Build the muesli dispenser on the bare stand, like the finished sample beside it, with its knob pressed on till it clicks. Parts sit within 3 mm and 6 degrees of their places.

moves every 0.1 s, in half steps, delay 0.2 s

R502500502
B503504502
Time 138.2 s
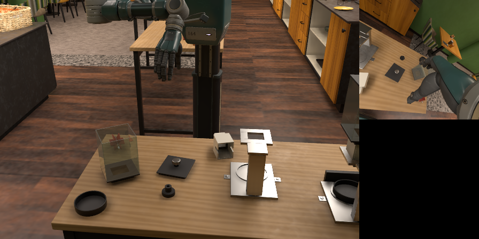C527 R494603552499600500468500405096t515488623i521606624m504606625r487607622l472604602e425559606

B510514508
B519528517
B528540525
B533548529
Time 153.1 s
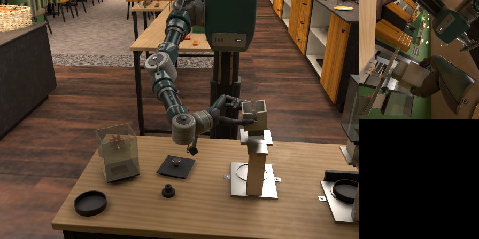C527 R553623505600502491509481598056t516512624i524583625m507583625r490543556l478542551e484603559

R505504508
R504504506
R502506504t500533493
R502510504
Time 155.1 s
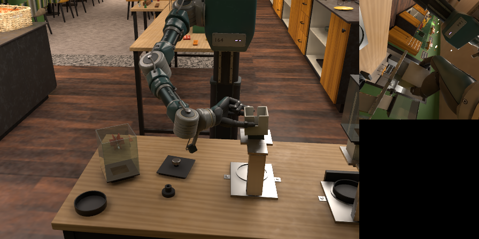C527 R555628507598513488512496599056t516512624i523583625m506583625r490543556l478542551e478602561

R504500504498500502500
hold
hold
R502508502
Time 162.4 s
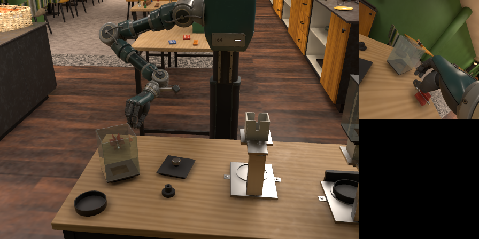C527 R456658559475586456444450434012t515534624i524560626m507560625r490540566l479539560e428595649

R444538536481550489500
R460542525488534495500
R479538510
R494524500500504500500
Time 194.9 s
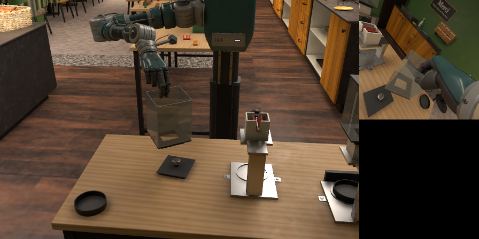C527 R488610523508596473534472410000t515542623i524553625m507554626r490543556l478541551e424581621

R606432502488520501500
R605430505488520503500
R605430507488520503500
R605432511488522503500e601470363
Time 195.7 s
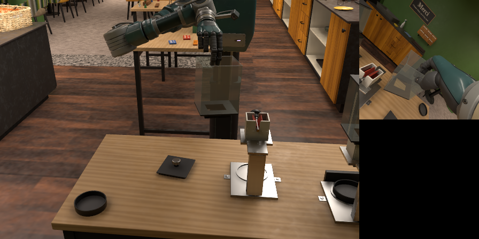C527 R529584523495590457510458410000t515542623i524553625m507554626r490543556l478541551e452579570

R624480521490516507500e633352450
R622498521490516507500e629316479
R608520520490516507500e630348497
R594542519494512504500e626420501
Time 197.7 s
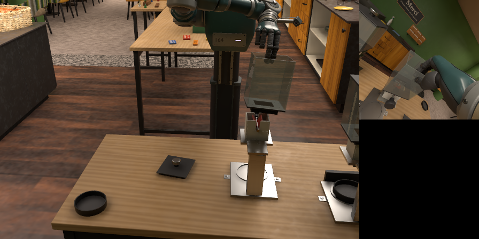C527 R570586528480584450494447415000t515542623i524553625m506554626r490543556l478541551e504539553

R496506500494504502500
R498506502496504502500
R500504502
R502508502
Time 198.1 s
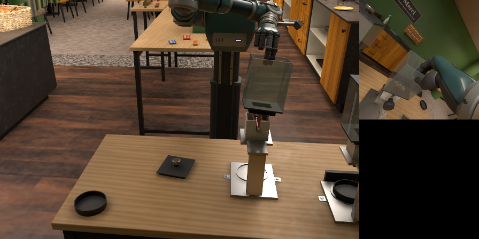C527 R569588527477582448492445417000t515542623i524553625m506554626r490543556l478541551e506540553

R500510502
R500512504
R500510504m497470477
R498508500
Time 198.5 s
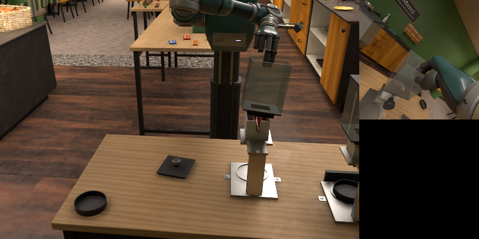C527 R568590527476582448491445417000t515542623i524553625m506554626r490543556l478541551e507541553

R494502496
R492500495
R490498495e484510497
R492498495500500500500
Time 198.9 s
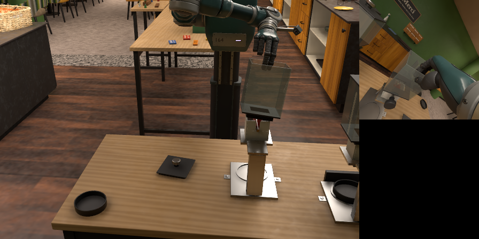C527 R568592526476582448491445417000t515542623i524553625m506554626r490543556l478541551e506542552

R492498495502500496500
R489496493504500494500e476494504
R485496489507500491500e466488506
R483496485509500489500e461478511
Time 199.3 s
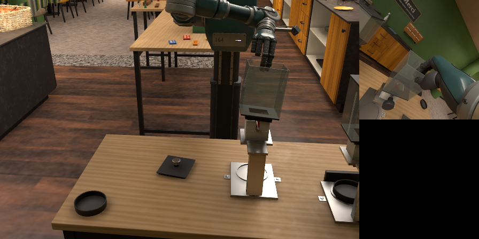C527 R566592525477583449491446416000t515542623i524553625m506554626r490543556l478541551e503543552

R481496483511500485500t508544470e455478513
R481498483511500485500e455482513
R483498487509500487500
R494502494505500492500
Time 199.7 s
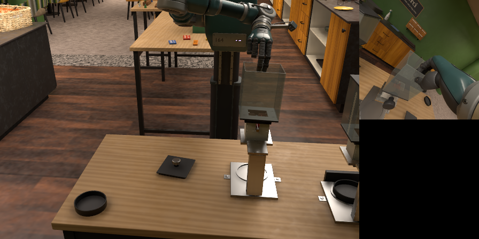C527 R563592522484588455487453413000t515542623i524553625m506554626r490543556l478541551e496540554

R500506502
R504506504
hold
hold
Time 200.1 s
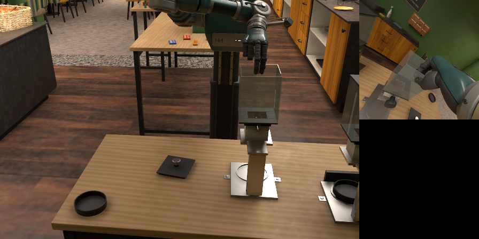C527 R561592520490591460484459410000t515542623i524553625m506554626r490543556l478541551e490540555

hold
R500502500
hold
R502504500m497470476
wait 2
R500502500
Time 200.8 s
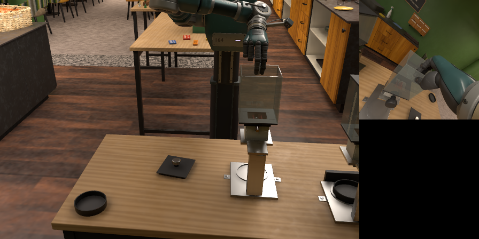C527 R561593521490591460484459410000t515542623i524553625m506554626r490543556l478541551e491541554

hold
R500504500502500500500t503524489i496486494m498483490
Rt499500500i500499500m500499500
Rt500499500i500501500m499501500
Rt500499500i501501500m499501500
Rt500499499i500502499m500502499
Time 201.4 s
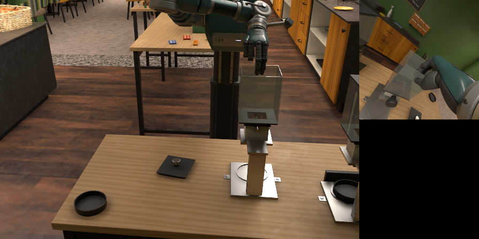C527 R561593521490591461484460410000t514541624i524554625m507554626r490543556l478541551e490541554

Rt500499499i500503499m500502499
Rt500492500i500508500m500508499r500500503l500500502
Rt501490501m500506500r500499504l500499503
Rt501491501i500504501m500504500r500497504l501498506
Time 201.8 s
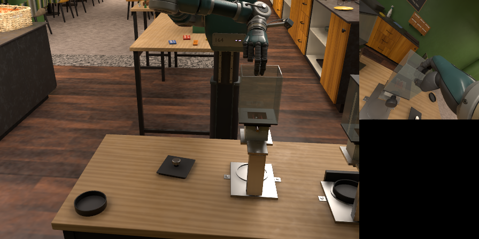C527 R561594520490591461484460410004t514538623i524557625m506557626r490543556l478541551e490541554

Rt500498500r500498505l500499503
R502492504t500501500r500499505
R502482504t500502500r500501503l500500502
R502462502r500500502
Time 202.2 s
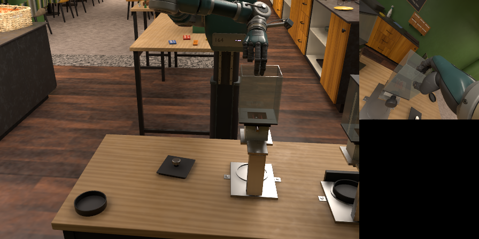C527 R561594520490591461484459410018t515529624i524563626m506563625r490540562l478540556e490541554

R502442500r500500502
R502436502l500500502
R502444504e495468514
R502462502l501500501
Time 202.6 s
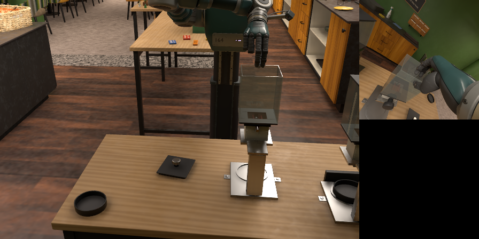C527 R561585520490591461483459410017t515531624i524563626m506563625r490540566l478540558e490538556

R502480500
hold
hold
hold
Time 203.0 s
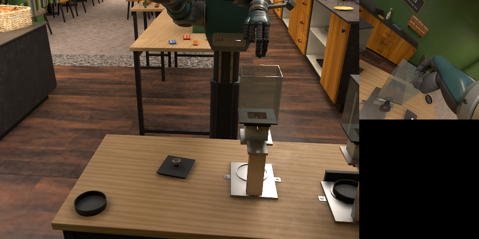C527 R561579521490591461484460410017t515531624i524563626m506563625r490540566l479540559e489533558

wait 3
R504500504
hold
hold
R502500502
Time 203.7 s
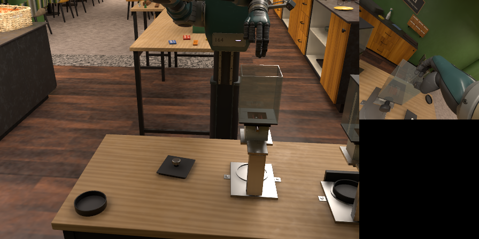C527 R561579521490591461484459410017t515531624i524563626m506563625r490540566l479540559e489533558

hold
R500500500i499501500m500501500
R488494499
R472490496
R441486488
R416492480
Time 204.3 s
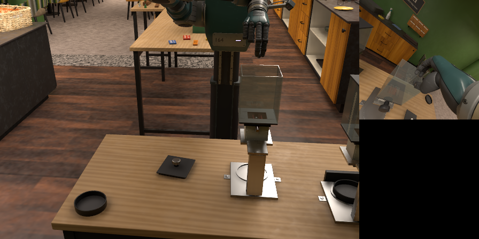C527 R560578520490591461484459410018t515531624i523563626m506563625r490540566l479540559e488534558

R402512475500502500500e404518533
R400536473502504500500e408528535
R408556470502506500500
R416568472504506500500
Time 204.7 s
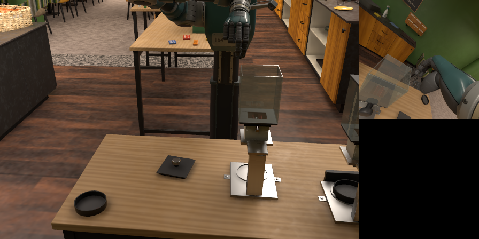C527 R545578517490591461483460410018t515531624i523563626m506564625r490540566l479540559e473535563

R422576471504506500500
R422578473504506500500e442550528
R422580473504508498500e446546530
R424580473504508498500
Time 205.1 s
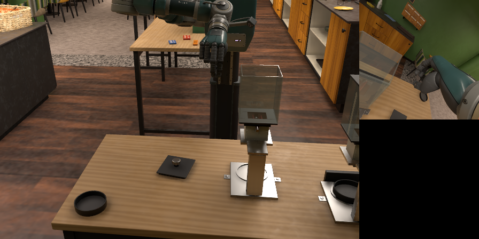C527 R527591511489593464479462410018t515531624i523563626m506564625r490540566l479540559e458545568

R424580473504508498500
R422578473506508500500
R418576476506508498500e462538535
R418574476504508498500e468534532
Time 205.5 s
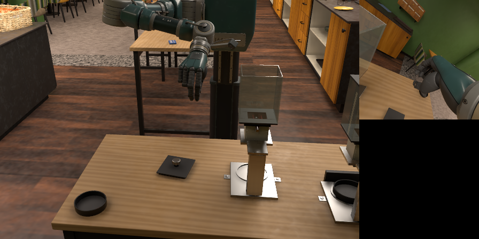C527 R509609505489594468474466410018t515531624i523563626m506564625r490540566l479540559e448554574

R416574476504508498500e472534530
R416572476506508498500
R414572476506508498500
R412570476504508498500
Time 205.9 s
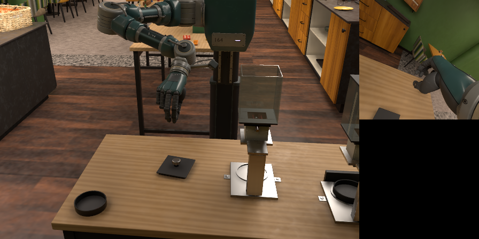C527 R492624500489595472468470410018t515531624i523563626m506564625r490540566l479540559e441562580

R410566478504508498500e484528523
R410564478504508498500e487520519
R408564478504508498500e491522515
R408562478504506498500e493524513
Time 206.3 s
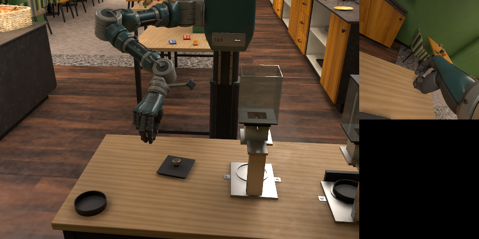C527 R474639495489597477463474411018t515531624i523563626m506564625r490540566l479540559e437568586

R408564480504506498500e498526504
R408564480502506498500e502524500
R410566480502506498500e506530496
R412566480502504500500e510532493
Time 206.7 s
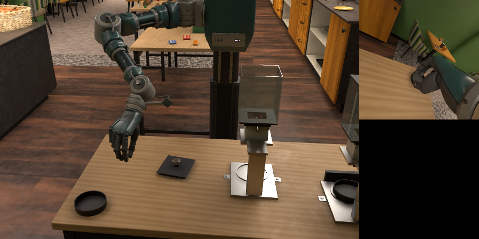C527 R455652491490598480458478412018t515531624i523563626m506564625r490540566l479540559e435572588

R423572483e515544485
R437572486500502500500e519546485
R464562495e519540485
R486542499
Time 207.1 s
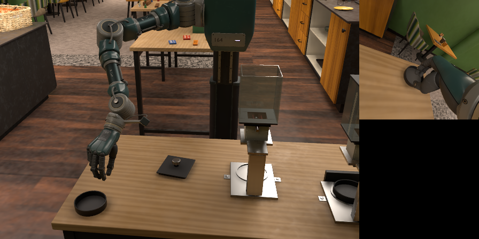C527 R439664487490598482456479413018t515531624i523563626m506564625r490540566l479540559e437579586

R500522502
hold
hold
hold
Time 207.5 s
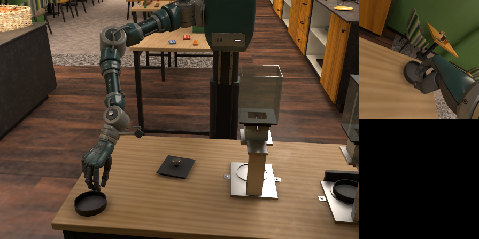C527 R434674486491598482455479413018t515531624i523563626m506564625r490540566l479540559e440585584

hold
hold
R502496500
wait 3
R502500504
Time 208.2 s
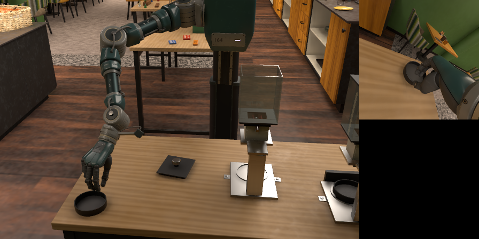C527 R434674486491598482455479413018t515531624i523563626m506564625r490540566l479540559e440585584

R500504506
R498506506
R496508506
R498516504
R502524504
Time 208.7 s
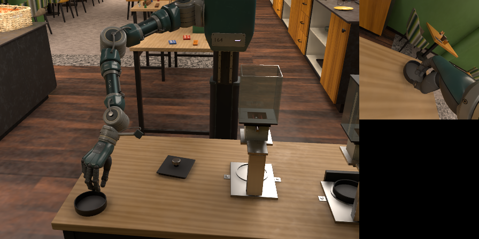C527 R433675486490598482455479413018t515531624i523563626m506564625r490540566l479540559e440585584

R504528502
R502526502
R502516502
R502506504
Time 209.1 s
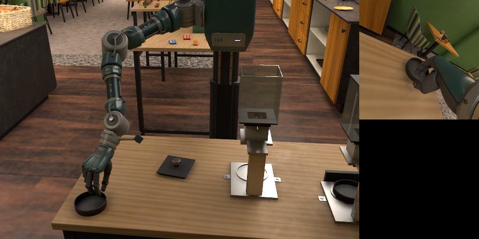C527 R433680487491598482455479413018t515531624i523563626m506564625r490540566l479540559e441589584

R502498502
hold
hold
hold
Rt500502501i500496500m500497500
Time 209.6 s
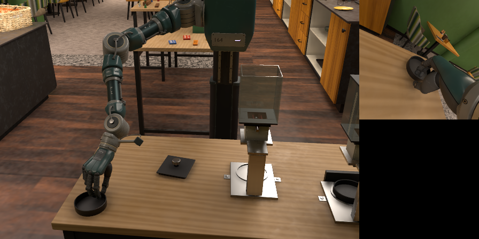C527 R433682487490598482455479413018t515531624i523563626m506564625r490540566l479540559e442590584

Rt500504501i500494500m500495500
Rt500505500i500494500m500495500
Rt500506500i500494500m500494500
Rt500506500i500494500m500494500
Rt500505500i500494500m500494500
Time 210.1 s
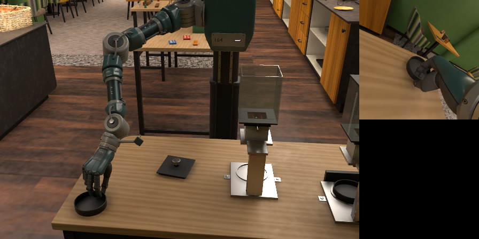C527 R433681487490598482455479413010t515534625i523558626m506559626r490540566l479540559e442590584

Rt500503499i500497499m500499499
Rt501508497i499495498m500497498r500500499
R502498502t501514495i498493497m499495497r500500497l500500497
R502490502t502518493i499496497m499493496
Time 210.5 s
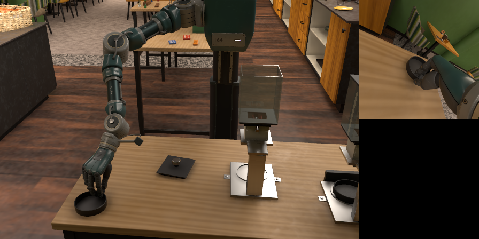C527 R433681487490598482455479413002t515537625i524554627m507555626r490540566l479540559e442590584

R502476502r500500497
R502448502500498502500t503516494r500500497l501500498e486464503
R502428502t502514495i498493497r500500497l501501498e480450507
R500428502e482454507
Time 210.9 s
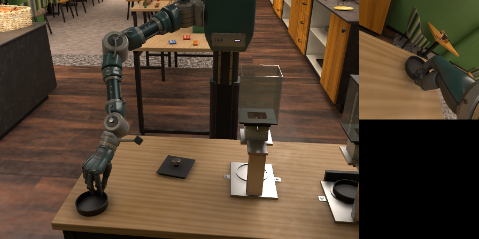C527 R433680487490598482455479413000t515539624i524553626m506555625r490540563l479540556e441589584

R502450502i498491497r500500497l500500498
R502472502
Rr500501497l500500498
hold
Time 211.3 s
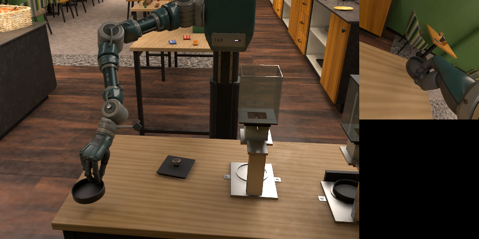C527 R433667487490598482456479413000t515540624i523554626m506555625r490540560l479541554e438580586

hold
R516498505t502513495r499501499l500501499
R535496512
R566494521
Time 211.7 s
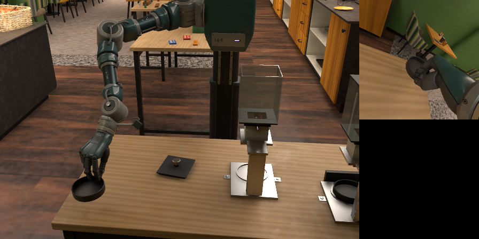C527 R433666487490598482456479412000t515539624i524554626m506555625r491541557l479540552e437580586

R586492528r500502499e498500504
R607492535e502502498
R613490534e507502489
R615492538500498500500e509506487
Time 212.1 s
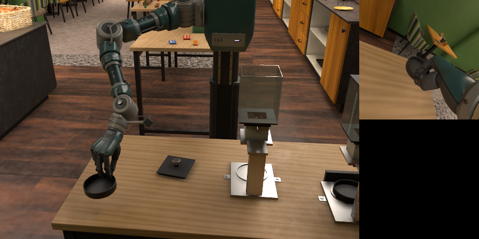C527 R444666490490598482456479413000t515539624i524554626m506555625r490542556l478541551e437580587

R613494540500496500500e513506483
R611498544502492498500e513506483
R611498544504490498500
R608500547504486500500
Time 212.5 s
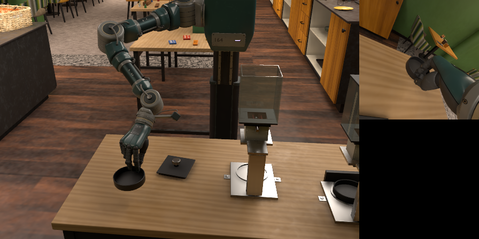C527 R466664497490598481457479412000t515539624i524554626m506555625r490543556l478541551e438581585

R608502550504484500500
R606504553504484500500e522514476
R606504555504484498500e528510470
R606506557504484500500
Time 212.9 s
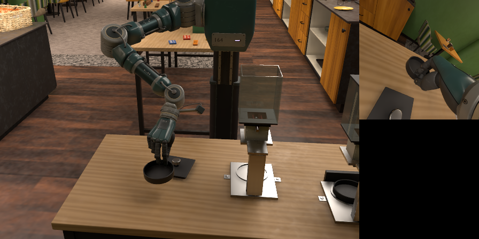C527 R487665506492598483465481408000t515539624i524554626m506555625r490543556l478541551e442583582

R604508559504484500500
R604510559504484500500e540528469
R602508559504486498500e546528467
R604508557502488500500e555530462
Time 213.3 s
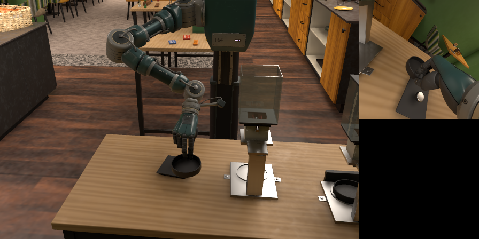C527 R508666517494599485475484404000t515539624i524554626m506555625r490543556l478541551e448587575

R606508555502490500500e565536461
R610508548e579542460
R613506542e589544462
R614504528e600540463
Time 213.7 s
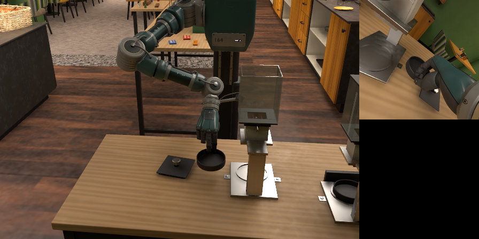C527 R529668528496599486484486402000t515539624i524554626m506555625r490543556l478541551e459593568

R615500512e602534469
R605504485e596524473
R590508464e583516480
R553516458e551510490
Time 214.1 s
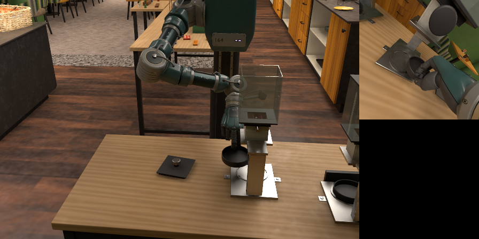C527 R551669534496599486485486402000t515539624i524554626m506555625r490543556l478541551e478601561

R522518468e520506499
R501514484e502502502
hold
hold
